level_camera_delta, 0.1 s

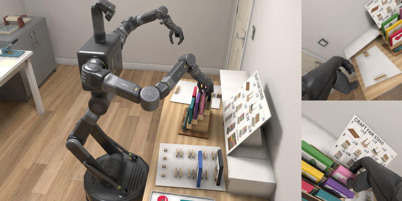R 289 853 1297, 1 100 -1, 97 -2 -25, 11, tips 15 34 124, 24 59 125, 7 60 125, -10 43 56, -22 42 51. L 164 769 1806, 0 100 0, -98 0 18, 28, tips 15 -25 124, 23 -68 125, 6 -68 125, -10 -40 66, -21 -39 59. Base. Camera 1128, -1 57 82, 100 1 0

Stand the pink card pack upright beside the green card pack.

R500508500500500500489t501515495i499493497m499492496r500500500l501499500 L500500500500500500501t500500500m500499500r500500499l500500500 B500500500
